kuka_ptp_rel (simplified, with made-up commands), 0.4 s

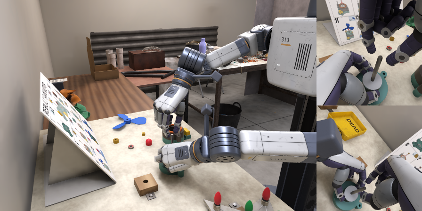R joints 69 7 -60 74 40 -78 35, 671 44 131, 0 0 -100, 94 34 0, 9, tips 15 29 125, 15 64 126, 6 43 75, -10 40 66, -21 39 60. L joints 57 27 -59 65 95 -46 11, 670 48 42, -24 -66 -71, -94 33 1, 36, tips 15 -21 124, 23 -72 125, 6 -72 125, -10 -43 56, -22 -41 51. Torso joints 665. Base. Camera 942 578 462, -36 -85 -38, -92 40 -2

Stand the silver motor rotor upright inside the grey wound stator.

R: PTP_REL {A1 -0.99, A2 0.02, A3 -0.38, A4 -0.31, A5 -0.68, A6 1.09, A7 0.05}
R: GRIP(8.8)
L: GRIP(21.1)
L: SET_thumb({thumb_x -2.2, thumb_y 0.1, thumb_z 0.1})
